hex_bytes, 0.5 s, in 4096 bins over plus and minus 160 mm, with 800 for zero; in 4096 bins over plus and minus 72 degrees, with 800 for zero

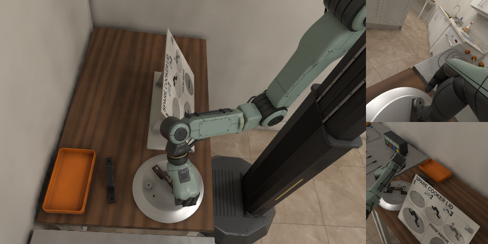R 124 917 315, 0 100 0, 33 0 -94, 21, tips 19 28 149, 20 85 150, 8 53 90, -14 49 80. Base. Camera 1862, 11 83 55, 99 -13 0

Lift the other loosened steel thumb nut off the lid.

7FD7FD7F08077FFC0FD17800800800800800800800800800800800800800800800
